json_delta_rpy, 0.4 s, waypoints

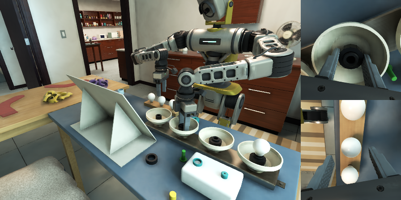R 325 -155 110, -1 0 -100, 96 29 -1, 65. L 487 103 69, 0 0 -100, 56 83 0, 41. Base. Camera 999 422 450, -65 -65 -40, -69 72 -4

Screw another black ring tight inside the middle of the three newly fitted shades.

{"right": {"position": {"x": 0.0, "y": 0.1, "z": 0.1}, "rotation": {"roll": 0.1, "pitch": 0.0, "yaw": 0.0}}, "left": {"position": {"x": -0.2, "y": 0.3, "z": -0.3}, "rotation": {"roll": 0.1, "pitch": 0.0, "yaw": 3.1}, "grip": 0.46}}
